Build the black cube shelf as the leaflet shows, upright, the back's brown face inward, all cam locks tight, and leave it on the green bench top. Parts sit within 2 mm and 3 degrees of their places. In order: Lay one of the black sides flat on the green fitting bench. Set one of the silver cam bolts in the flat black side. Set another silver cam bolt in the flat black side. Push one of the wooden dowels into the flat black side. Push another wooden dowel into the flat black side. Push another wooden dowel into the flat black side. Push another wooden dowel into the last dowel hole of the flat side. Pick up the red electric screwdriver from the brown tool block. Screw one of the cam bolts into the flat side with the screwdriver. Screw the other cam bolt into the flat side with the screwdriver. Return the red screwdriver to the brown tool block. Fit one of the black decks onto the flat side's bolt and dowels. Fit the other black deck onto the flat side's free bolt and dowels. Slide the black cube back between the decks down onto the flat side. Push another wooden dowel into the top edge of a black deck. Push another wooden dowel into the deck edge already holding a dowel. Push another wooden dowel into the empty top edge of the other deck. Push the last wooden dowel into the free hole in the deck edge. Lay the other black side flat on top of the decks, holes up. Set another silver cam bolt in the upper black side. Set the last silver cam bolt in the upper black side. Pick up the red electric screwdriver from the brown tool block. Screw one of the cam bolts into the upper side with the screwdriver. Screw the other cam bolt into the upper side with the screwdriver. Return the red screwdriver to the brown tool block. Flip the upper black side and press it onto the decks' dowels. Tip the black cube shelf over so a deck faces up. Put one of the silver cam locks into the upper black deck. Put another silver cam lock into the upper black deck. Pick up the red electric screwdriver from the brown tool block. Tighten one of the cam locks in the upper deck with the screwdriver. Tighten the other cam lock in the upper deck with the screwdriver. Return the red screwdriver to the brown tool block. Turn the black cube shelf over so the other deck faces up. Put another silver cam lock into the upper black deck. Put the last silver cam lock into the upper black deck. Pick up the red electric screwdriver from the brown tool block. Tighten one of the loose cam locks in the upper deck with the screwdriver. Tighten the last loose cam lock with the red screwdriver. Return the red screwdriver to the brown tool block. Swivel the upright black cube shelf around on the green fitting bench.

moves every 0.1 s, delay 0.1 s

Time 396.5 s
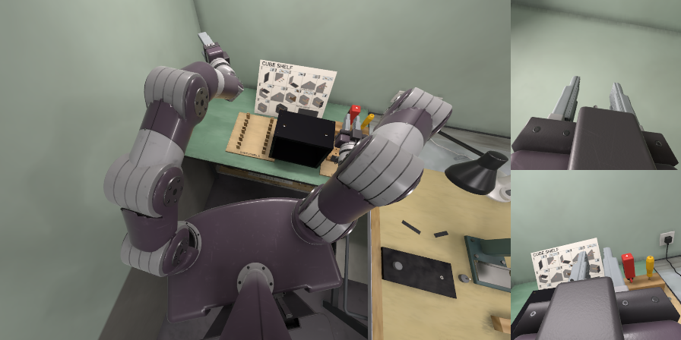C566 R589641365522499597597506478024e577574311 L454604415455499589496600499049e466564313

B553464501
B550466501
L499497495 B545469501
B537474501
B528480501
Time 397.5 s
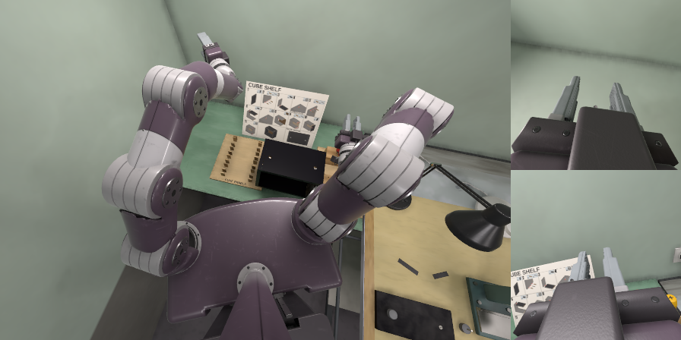C566 R589641364522499597597506478024e575573306 L453604413455499589496600500049e464563309

hold
hold
hold
hold
hold
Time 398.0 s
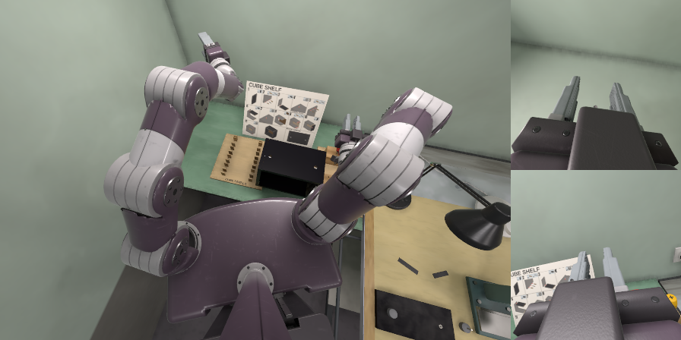C566 R589642364522499597597506478024e575573306 L454605414455499589496600499049e464564309

hold
R505500497497503501500
R514502495494506503500
R526505489490511507500
R535509484486516511500
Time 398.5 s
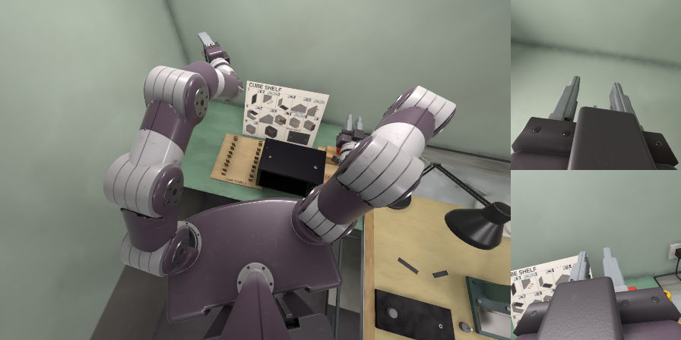C566 R593642363528505596596507472024e576569304 L454604414455499589496600499049e464564309

R540516481483519514500
R541525480483521517500
R538536481483521520500
R532545483483521522500
R525552485484520524500
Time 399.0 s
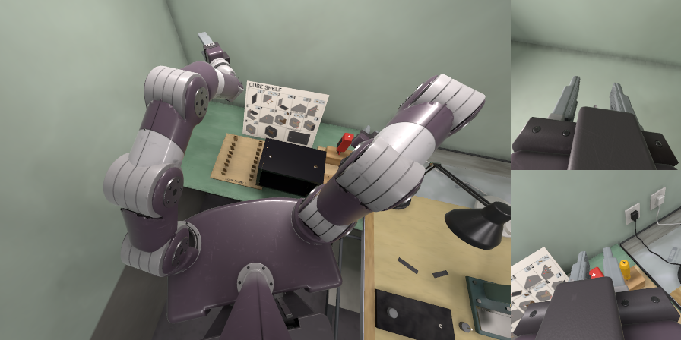C566 R614656355550543575576520438024e578563304 L454604414455499589496600499049e465564310

R517556486485520525500
R513557486486519525500
R512558487486519525500
R512560487485518526500
R511560487484517526500
